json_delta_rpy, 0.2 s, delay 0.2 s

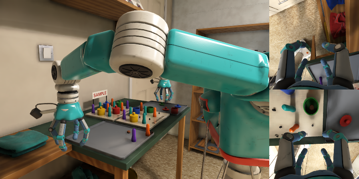R 326 -421 117, 0 0 -100, -92 -40 0, 62, tips 0 -38 123, 37 0 123, 0 38 123, -37 0 123. L 575 244 112, 0 1 -100, 99 13 0, 60, tips 0 37 123, 37 0 123, 0 -37 123, -37 0 123. Base. Camera 274 709 363, 21 -96 -16, -98 -21 1

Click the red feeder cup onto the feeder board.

{"right": {"position": {"x": -22.4, "y": -28.3, "z": -17.4}, "rotation": {"roll": -0.2, "pitch": -0.4, "yaw": -0.8}, "grip": 0.51}, "left": {"grip": 0.48}}
